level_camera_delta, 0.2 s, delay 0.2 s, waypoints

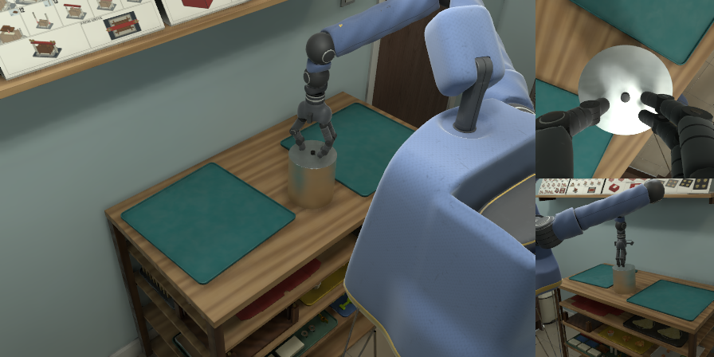R 140 1032 1449, 0 100 -1, 91 0 -41, 45, tips 0 -34 176, 15 33 178, -15 33 178. Base. Camera 2081, 0 63 78, 100 1 0

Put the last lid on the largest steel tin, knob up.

R510452490500500500501t500500500i500500500m500500500 B500500500
